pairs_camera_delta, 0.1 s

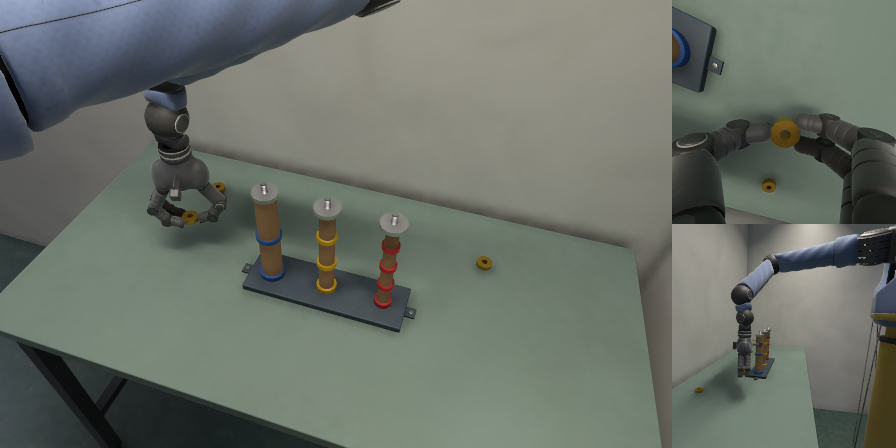R -315 -8 1086, -4 70 71, -100 0 -6, 25, tips 0 -25 158, 15 21 160, -15 22 160. Base. Camera 859, 2 -71 -71

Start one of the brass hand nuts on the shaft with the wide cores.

position x=+11 y=-15 z=-22 rotation rx=+0.1 ry=-6.7 rz=-6.7 grip=-15 thumb thumb_x=+0 thumb_y=+6 thumb_z=-2 index index_x=+0 index_y=-3 index_z=-1 middle middle_x=+0 middle_y=-6 middle_z=-2 | base forward=+0 left=+0 turn_left=+0.0
